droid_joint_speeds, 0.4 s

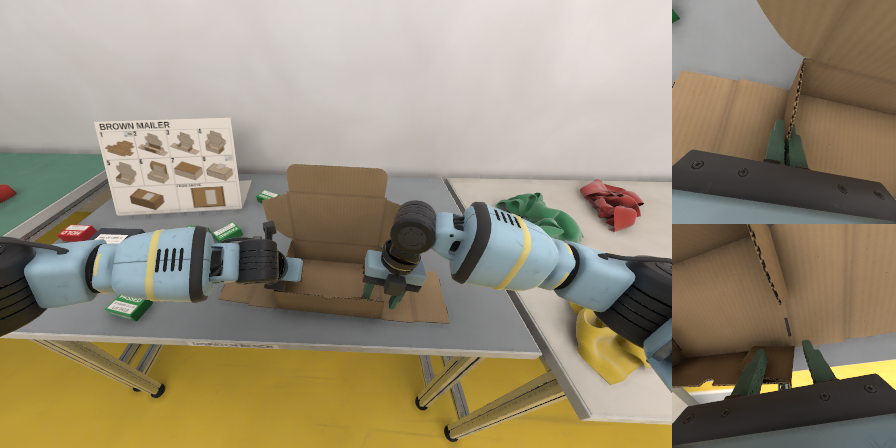R joints 98 33 -81 102 83 -85 74, 469 -95 50, -8 17 -98, -11 -98 -16, 50. L joints 107 34 -103 106 44 -65 79, 567 123 21, 53 -7 -84, -12 -99 0, 3. Torso joints 407. Base. Head 0 42. Camera 196 0 519, 74 0 -67, 0 -100 0

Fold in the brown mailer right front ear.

[-0.08, 0.22, 0.10, -0.07, 0.01, 0.16, -0.31, 0.54, 0.00, 0.00, 0.00, 0.00, 0.00, 0.00, 0.00, 0.99, 0.000, 0.000, 0.000, 0.000, 0.00, 0.00]
